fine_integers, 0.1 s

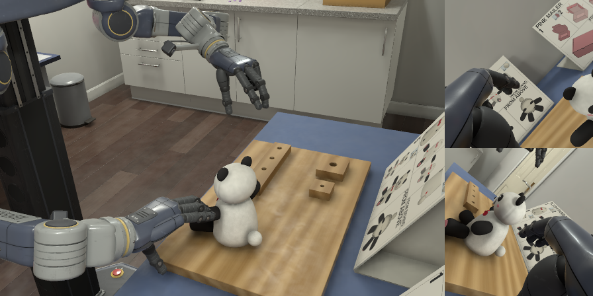R 517 -224 146, 23 47 -85, 21 83 51, 96, tips 15 -12 123, 21 105 124, 4 107 126, -13 107 122, -28 105 102. L 506 84 271, 38 -18 -91, -82 39 -42, 96, tips 15 13 123, 24 -106 124, 6 -106 126, -10 -40 66, -21 -39 59. Base. Camera 861 -716 654, -40 78 -48, 90 44 -4
51653,-22422,14564,4004,28454,7689,9600,1512,-1219,12260,2108,10536,12394,422,10667,12554,-1257,10693,12158,-2831,10453,10214,50586,8364,27097,-15325,24157,-5365,9600,1512,1269,12263,2352,-10592,12419,636,-10590,12556,-994,-3999,6600,-2134,-3945,5926,0,0,0

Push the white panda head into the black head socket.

done
